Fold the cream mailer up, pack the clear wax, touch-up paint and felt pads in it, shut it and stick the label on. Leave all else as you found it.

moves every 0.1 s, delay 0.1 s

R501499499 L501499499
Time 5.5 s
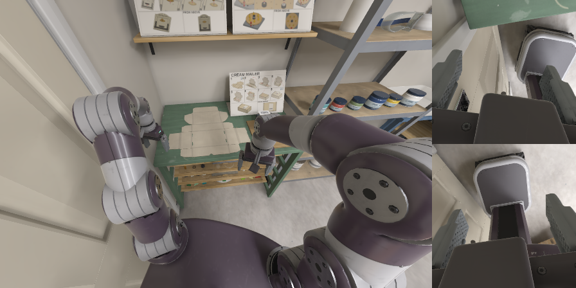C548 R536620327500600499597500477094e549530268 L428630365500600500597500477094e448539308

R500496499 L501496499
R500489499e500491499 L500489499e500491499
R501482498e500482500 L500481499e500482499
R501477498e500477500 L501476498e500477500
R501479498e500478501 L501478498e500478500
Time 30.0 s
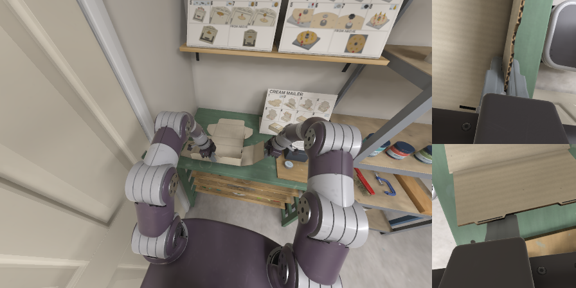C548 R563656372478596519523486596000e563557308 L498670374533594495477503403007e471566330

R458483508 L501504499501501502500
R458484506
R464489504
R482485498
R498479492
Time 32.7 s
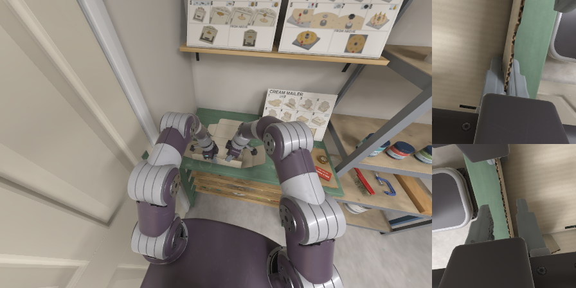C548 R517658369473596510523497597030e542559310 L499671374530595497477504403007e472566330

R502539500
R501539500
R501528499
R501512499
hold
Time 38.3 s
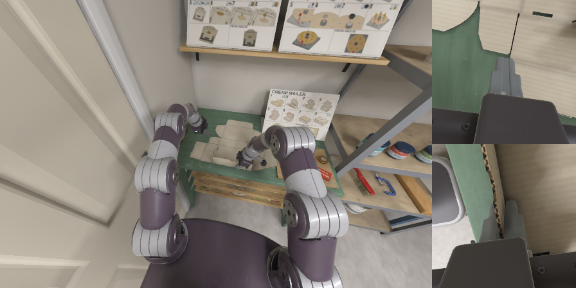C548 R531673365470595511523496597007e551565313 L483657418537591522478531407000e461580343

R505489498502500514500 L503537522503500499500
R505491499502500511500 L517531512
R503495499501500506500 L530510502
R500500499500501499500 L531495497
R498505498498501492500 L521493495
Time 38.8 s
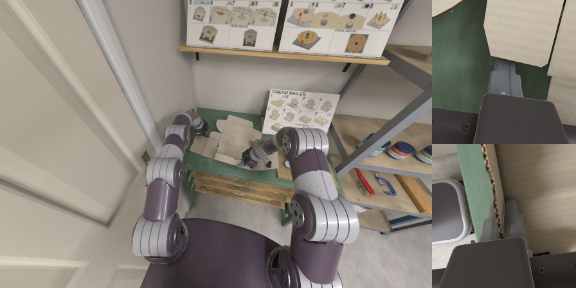C548 R533669365454588514523497597007e556565312 L490669426538589524479534408000e465592347

R495507500498499489500 L514498493
R494510502498498488500 L514500492
R496509501498498490500 L517496489
L521487486
L526485485
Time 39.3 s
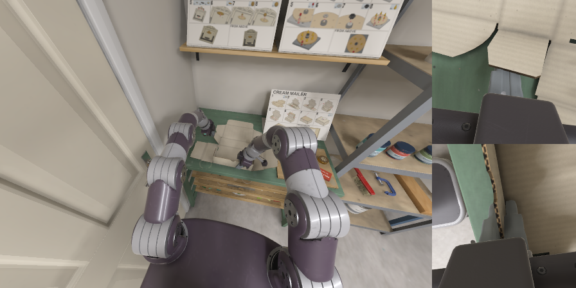C548 R532674365472596509522497597007e550566314 L499667422538589525479534408000e470586344

L531491486
L531503490
L529513492
L524519494
L516520495
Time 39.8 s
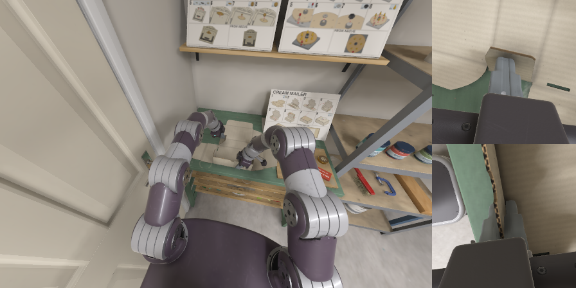C548 R531674365472596510522497597007e549566314 L514667417537589525479534408000e478586343

L509516496
L504509497
L502496498
L503482498
L505473498
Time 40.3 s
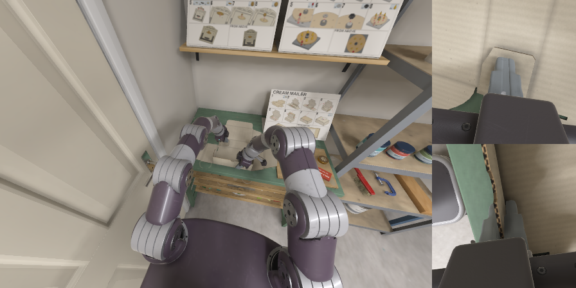C548 R531674365472596510522497597007e549566314 L518671416538589525479534408000e480587342

L505469498
L499474501498495500500
L488482505495485499500
L482488507493477498510
L482491507493473498506
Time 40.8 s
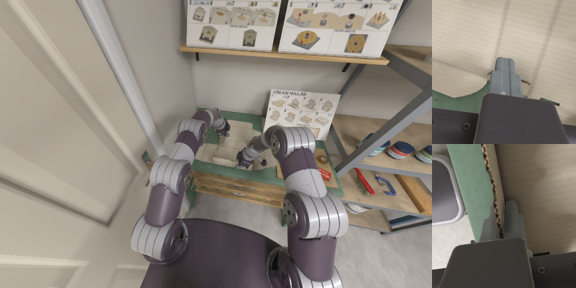C548 R531674365472596510522497597007e549566314 L516659418535590526493530405000e479580341

L484492506493471497508
L485493505493469497500
R497500500 L485494505494469496509
R491499501 L485493506495469496500
R487499502 L485494506495470496509
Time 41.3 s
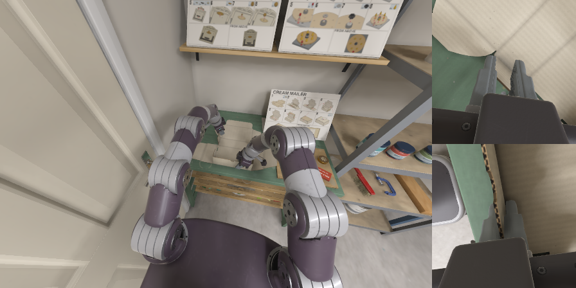C548 R530674366472596510522497597007e548566314 L507656421525592531546517413020e477577341

R486499502500500500500 L485495507496469496500
R486499502 L485496507497469495508
R486498502 L485497507498469495500
R486498502 L485500508499469494503
R486498502500500500500 L486503508499469494500
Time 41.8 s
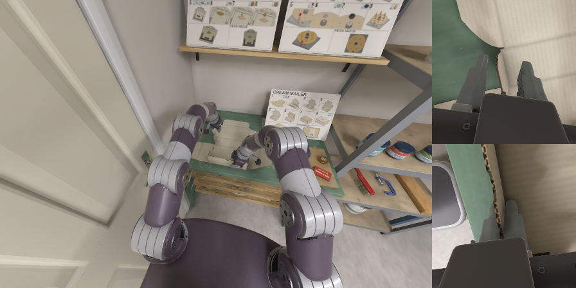C548 R523673367472596510523497597007e544567315 L499654426514592537587506451040e476577341

R490499501 L490503506499476495500
L496501502
L499499499501497500500
hold
R500499499 L501498499
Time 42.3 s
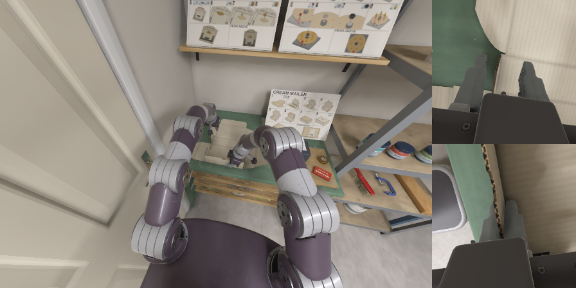C548 R520673368472596510523497597007e542568315 L495655428509591540597500477040e476578342

L501499499
L501505502500501500497
L500515507
L500523510
L500525511
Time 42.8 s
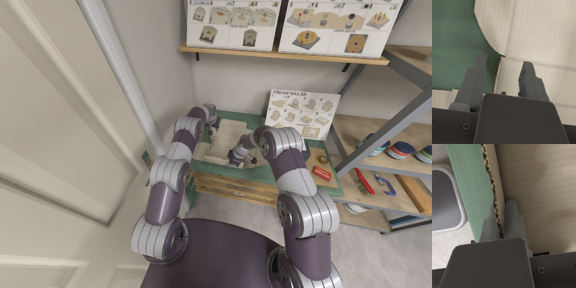C548 R520673368472596510523497597007e542568315 L496660430509592539597500476040e477585345

L500526509
L499529503499499500496
L499524499499499500496
L500512498500500500500
L500501499501500500496
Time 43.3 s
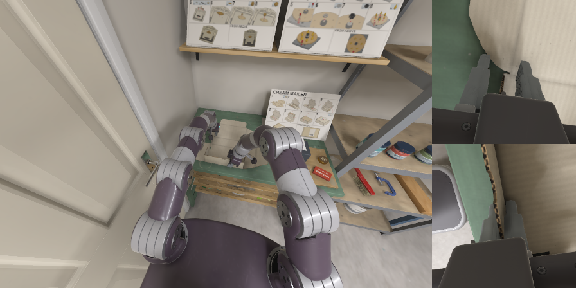C548 R520673368472596510523497597007e542568315 L495674433509592538597500477033e477597347

L500498499
L500498498500500500496
hold
L500499499500500500496
hold
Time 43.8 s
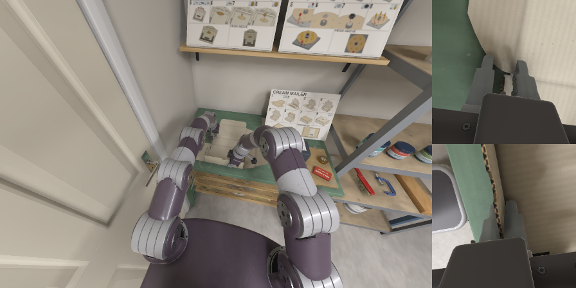C548 R520673368472596510523497597007e542568315 L495673433509592538597500477021e477597348

L500499499500500500496
hold
L501498498500500500496
hold
L500499498501500500497
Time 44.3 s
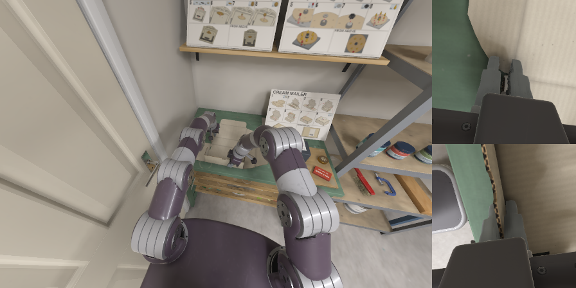C548 R520673368472596510523497597007e542568315 L496674433509592538597500477013e477597348

R500499498500501500500
L500499499500500500497
hold
L499499499500500500497
hold
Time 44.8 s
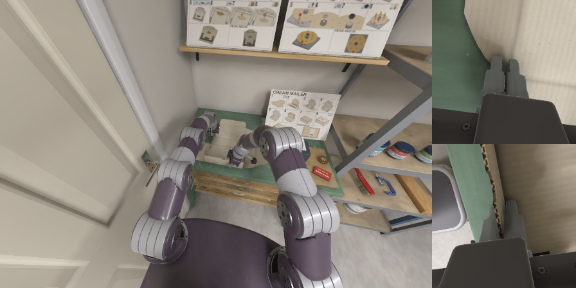C548 R519673368473596510523496597007e542568315 L496674433509592538597499477006e477597348

hold
L499489489502500500500
L498480477504500500500
L495480464504500500500
L494488454502500499500
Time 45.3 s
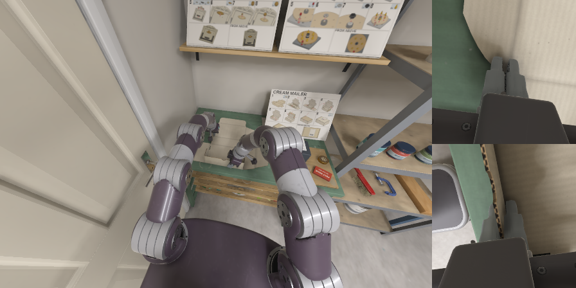C548 R520673366471595509521497598007e543567314 L495668429510589544597500477007e476582342

L493499451501500499506
R499498508 L493508454499501499500
L496509468
L499508483
L501507493497501501500
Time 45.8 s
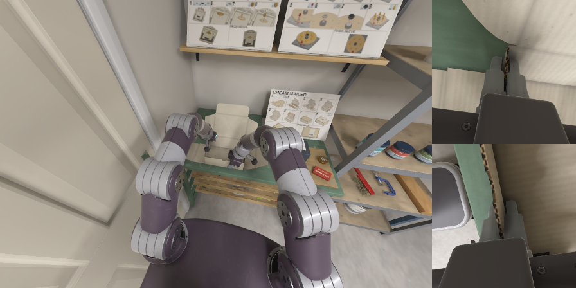C548 R520674367472596507521499598007e543568316 L491667413512586549597500477007e474571335

hold
hold
hold
hold
hold
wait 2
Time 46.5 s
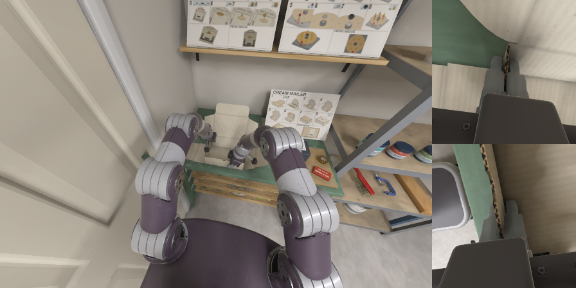C548 R520674367472596508521499598007e543568316 L491667413511587549597500477007e474571335

hold
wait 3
L498508494502500501500
L501509491506501498500
L502510489508501497500
L501511489510501497500
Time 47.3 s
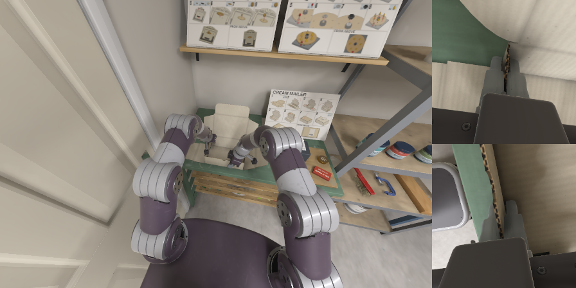C548 R520674367472596508522498598007e543568316 L491667411513581557598501478007e474571332

L501511489511501497500
L502510493510502497500
L503507499510501497500
L503505502510501497500
L502503502509500498500
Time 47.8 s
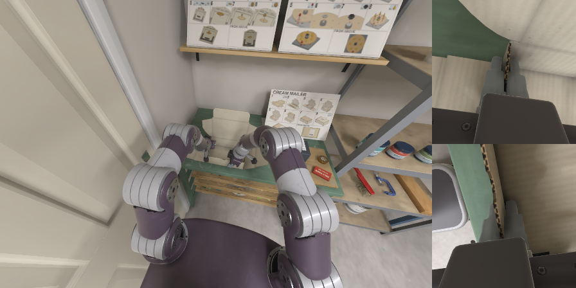C548 R520674368473596510523497597007e542568315 L491668410518565574597500477007e473575327

L501502501505500499500
hold
hold
hold
R500498499500499501518
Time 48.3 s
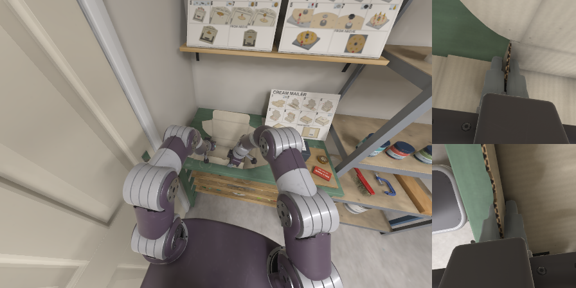C548 R520673368473596510524496597007e542568315 L491668410518562576597500477007e473576327

R501492499
R501472499
R504453499500501500500
R514448500499504500500
R526455499498509501496
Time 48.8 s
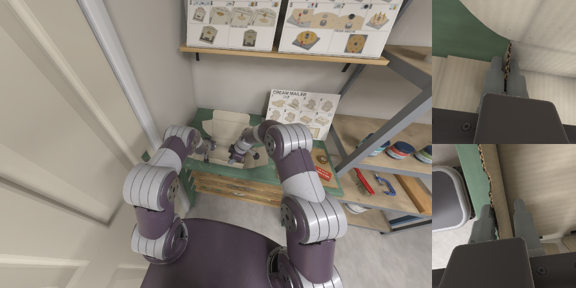C548 R522657368472596511526496597025e545558309 L492668411518562576597500477007e473576327

R534470500497519502500
R537483500496527503493
R538490500496531504500
R539492500496532504496
R539493500496532504500
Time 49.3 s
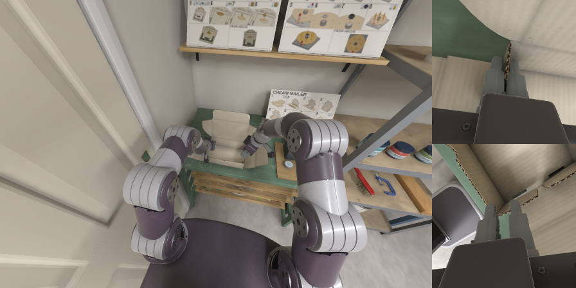C548 R541647368473595518567505574012e554551303 L491668411518562576597500477007e473576327

R539493500496532504497
R539493500496532505500
R539493500497532505500
R539494500497532505500
R539496501497531505492
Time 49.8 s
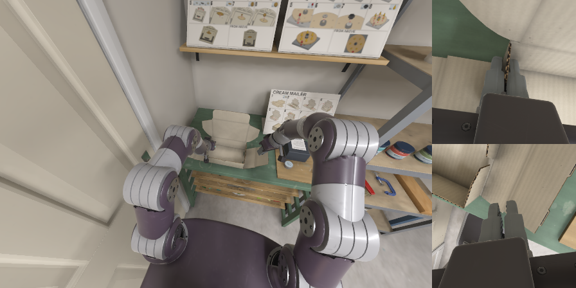C548 R562644369478594527596516523008e563548299 L491668411518562576597500477007e472576327

R537505503498531506500
R534516506498530506500
R524533509498523505500
R514543511499514503500
R505531508
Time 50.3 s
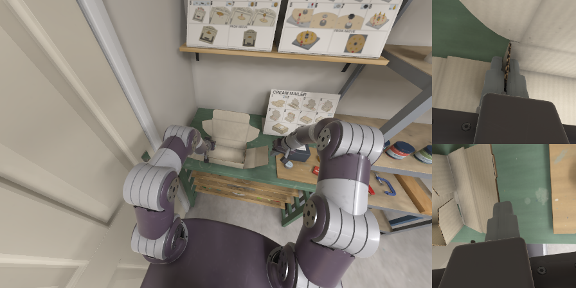C548 R577656373482593532594526478000e571556305 L491668410518562576597500477007e472576327

hold
R499500499501500499500
hold
hold
hold
hold
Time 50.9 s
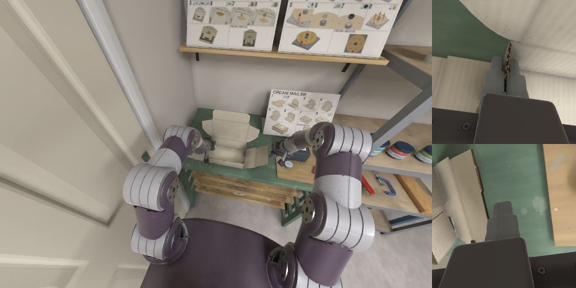C548 R578659373483593533594526477000e571558307 L491668411518562576597500477007e472576327

R498499500
hold
hold
hold
R496476498501489496511
R491454497503478493521
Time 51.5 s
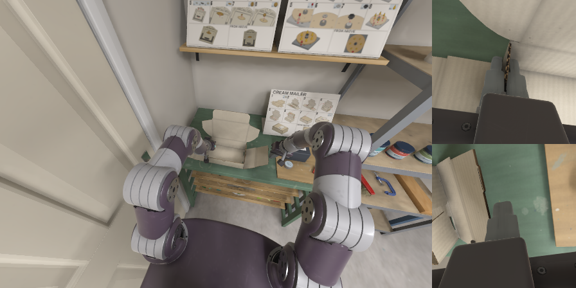C548 R577658373482593532594525479000e570556305 L491668411518562576597500477007e472576327

R477456494503472492500
R464474491502470492509
R456490490503469493500
R454499490503469494509
R454503489503469494500
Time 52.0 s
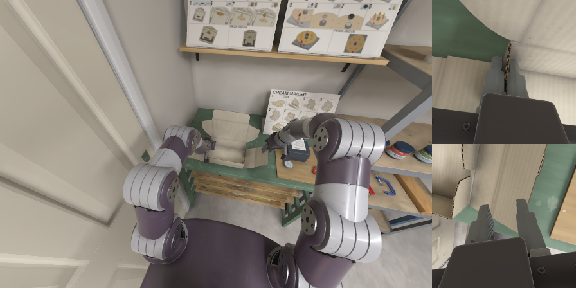C548 R561643370480594529595511531039e561548299 L491668411518562576597500477007e473576328

R454504489503469494500
R454505489503469494500
R455508491504469495500
R456512495504469495500
R457516499504469495500
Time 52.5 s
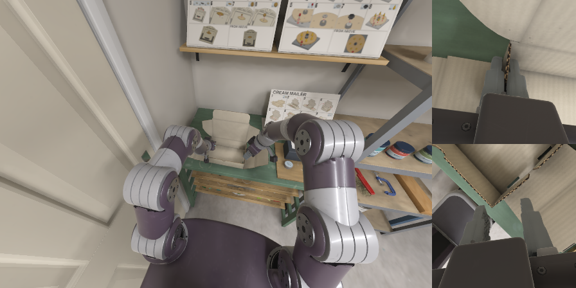C548 R537647365476595522563498577039e550549300 L491668411518562576597500477007e473576327

R458520503505469496500
R461525505505471496500
R476534505503482498500
R492541504501493500493
R501540504497499502500
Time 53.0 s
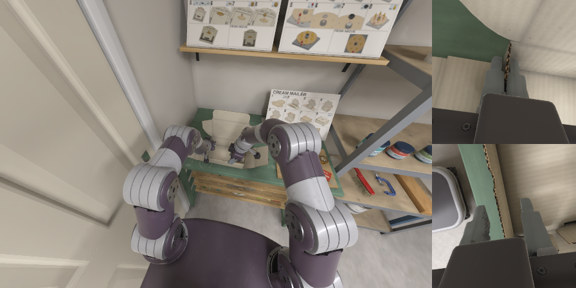C548 R520662367474595516523490597039e543561309 L492668410518562576597500477007e473576327

R502535504494500502500
R502521502
R501507500499501501468
R500499500499501501500
R501499499498501500500
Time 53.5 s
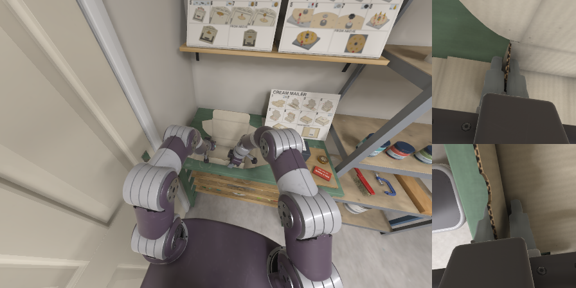C548 R520673369472596510523496597007e543569315 L492668410518561577597500477007e473577327

hold
R501500499
hold
L500502499501500500500
R501499499499500500500 L500501500505500499500
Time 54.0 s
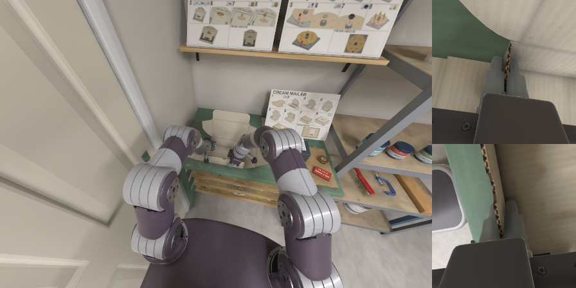C548 R520674369472596509523497597007e543569315 L492668410518561577597500477007e473577327

L501499501509500497500
L501499502508499498500
L500500501
hold
hold
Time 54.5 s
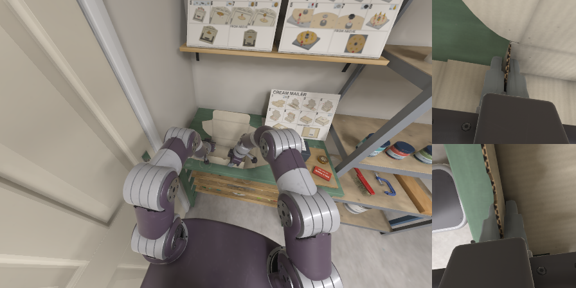C548 R520674369472596508523499597007e543570316 L492668411519555581597500477007e473578327

R501498499501500500518
R501493499
R501472499
R503451500500501500500
R514448500499505500500
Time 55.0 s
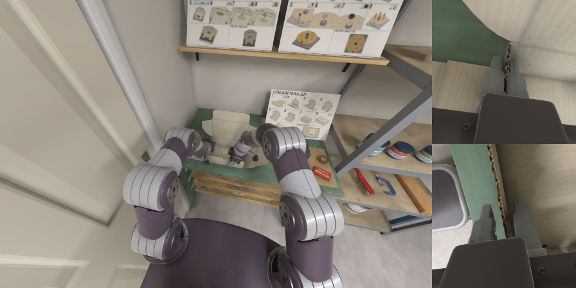C548 R521663369472596509523498597025e544563312 L491668411519554582597500477007e473578327

R526455500498509501496
R534470499497518502500
R537483500496527503492
R539490500496532503500
R540492500496532504495
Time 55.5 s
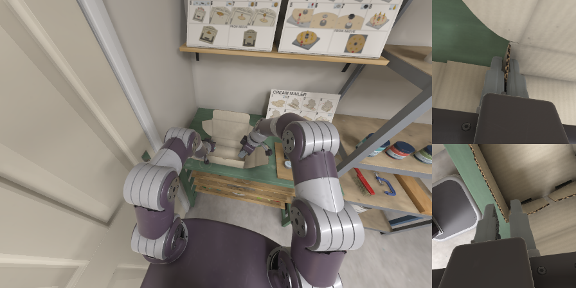C548 R538648369472595515557504582017e553553305 L491668411519554582597500477007e473578327

R539493500497532504500
R539493500497532504497
R539492500496532504500
R539492500497531504500
R539494500497531505500
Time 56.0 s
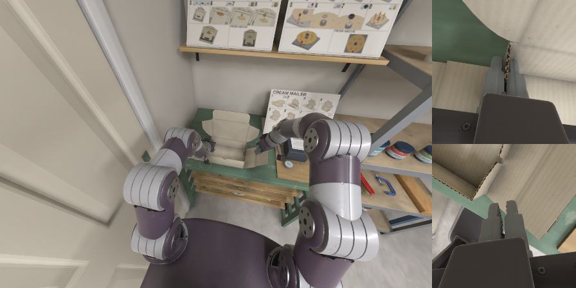C548 R559645369476594524592514536008e562550300 L491668411519554582597500477007e472578327

R539496501497532505492
R538505503498532505500
R534516506498529505500
R524533510499522505500
R514543512499514503500
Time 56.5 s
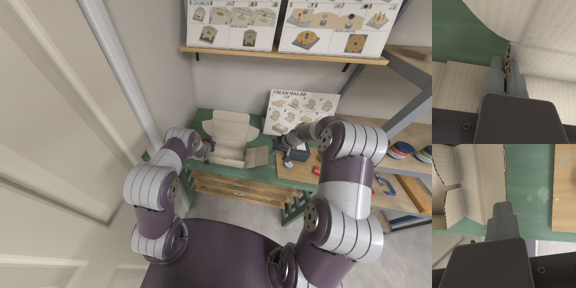C548 R577651372481593532595525484000e570554303 L491668411519554582597500477007e472578327

R505531507500507501500
hold
R499500499
hold
R498499501500499500510
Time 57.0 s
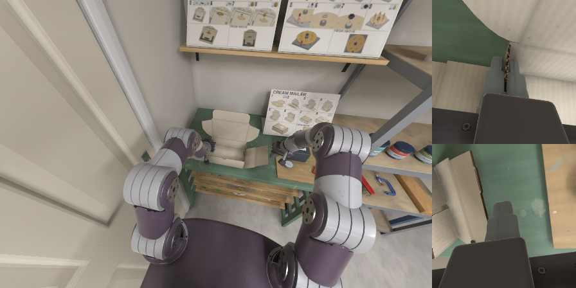C548 R578659374482593533594526478000e572559307 L491668411519554582597500477007e472578327

R487497503497499502500
R476494505495498504520
R472492506495498504500
R470491507496498505522
R468489507502500505500
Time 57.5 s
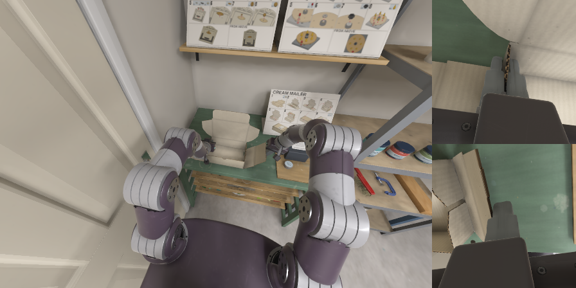C548 R567656377476594526593530479012e567560309 L491668411519554582597500477007e472578327

R466488507508502506532
R467494506508502510500
R472501506505501513528
R478504505504500515500
R481510504504500514508
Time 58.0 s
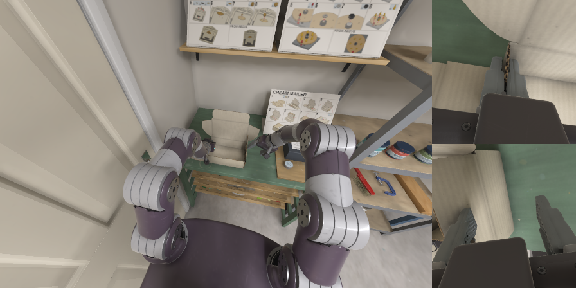C548 R552654381460585535585549480072e565560309 L491668411519554582597500477007e473578327

R486517502503500509500
R489519501501500503486
R487514501
R483505502500500499480
R479500504500499498500
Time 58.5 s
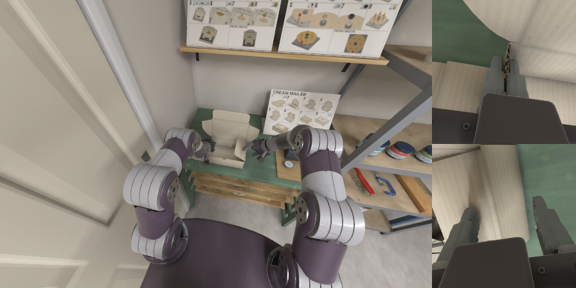C548 R545660383453580538581556481058e563565312 L491668411519554582597500478007e472579327

R479500504499499495497
R486505502498500490500
R494510500499501485495
R499513500500502483500
R502513501500502482494
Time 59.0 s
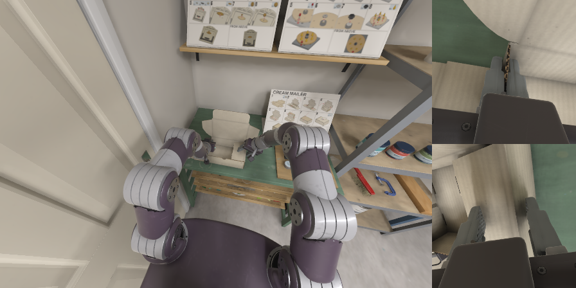C548 R539663384470588536590539479050e555564313 L491667411519554582597500478007e473579327

R504512502501502481500
R505512502503502482492
R505509502504501484500
R504508502503500485500
R505508503503500486500
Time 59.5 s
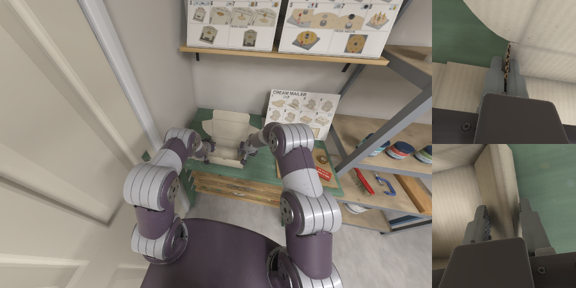C548 R542669385499592540597511478036e546564315 L491667411519554582597500478007e473579327

R507508504502500486500
R508508506502500486500
R509508506502500486492
R506505504503500491500
R505503502503501499490
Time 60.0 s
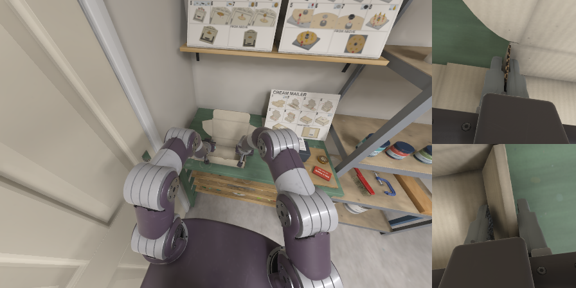C548 R544671388517588544597492479032e542570316 L492668411519554582597500477007e473579328

R504503502504501504490
R501502502504501505490
R501501502503501503490
R500501502501501500491
R500501502500501499492
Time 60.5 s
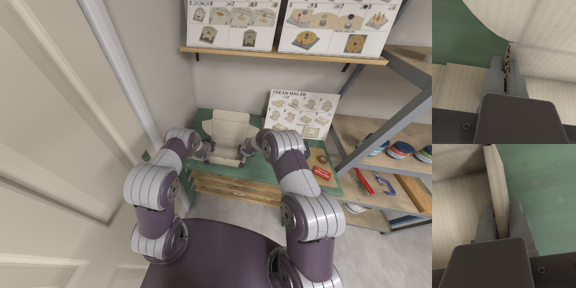C548 R545671388510587548598501478015e544569315 L491667412519553582597500478007e472579328

R499501502500501499492
R499501502500501499493
hold
hold
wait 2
R499501501500500499514
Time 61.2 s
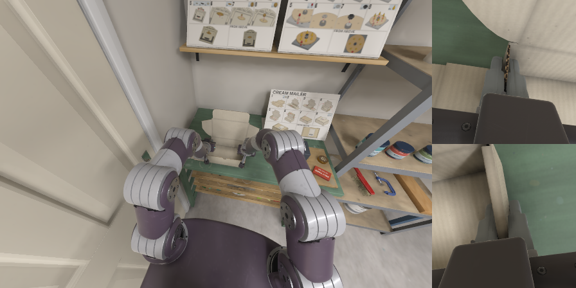C548 R545671388510587549598501478014e544569315 L491667412519553582598500478007e472579328

hold
R501500500500501498500
R502499499499501493500
R502499499499500491493
R500498500500500500500
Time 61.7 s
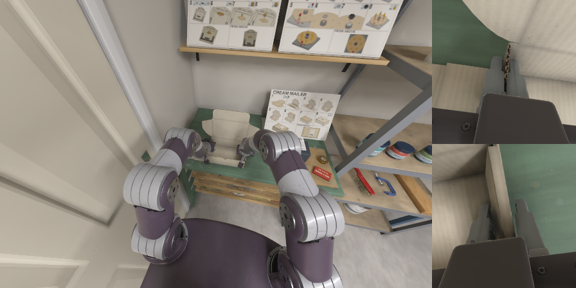C548 R545672388517586548597493478024e542571314 L491667411519553582597500477007e473579327

R500499500501501507500e506495503 Le500504500
R500499500501501505497
hold
hold
R500499499500500500490
